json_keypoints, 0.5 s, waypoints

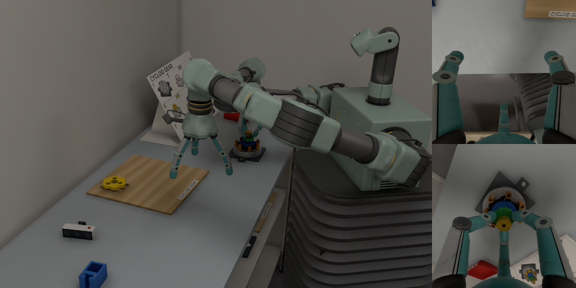R 279 -438 86, -1 0 -100, 93 -36 -1, 33, tips 0 -24 147, 21 12 147, -21 13 147. L 540 74 230, 0 0 -100, 0 -100 0, 142, tips 0 82 147, 71 -41 147, -71 -41 147. Base. Camera 722 1244 842, -17 -89 -42, -98 17 3
{"right": {"points": [279.7, -438.1, 206.3, 254.5, -428.4, 86.5, 303.6, -447.1, 86.1], "thumb": [0.0, -24.3, 146.9], "index": [21.5, 11.7, 146.6], "middle": [-20.7, 12.5, 147.0]}, "left": {"points": [540.3, 73.6, 350.4, 540.1, -7.3, 230.3, 540.0, 154.8, 230.5], "thumb": [0.0, 82.0, 146.6], "index": [71.1, -41.0, 146.5], "middle": [-71.1, -41.0, 146.5]}, "base": [0.0, 0.0, 0.000]}

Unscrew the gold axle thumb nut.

{"right": {"points": [279.2, -438.5, 206.7, 280.2, -412.2, 86.8, 278.4, -464.4, 86.7], "thumb": [0.0, -24.4, 146.9], "index": [21.0, 12.0, 146.5], "middle": [-20.4, 12.4, 146.9]}, "left": {"points": [540.2, 73.6, 350.6, 540.2, -7.4, 230.5, 540.1, 154.7, 230.7]}}
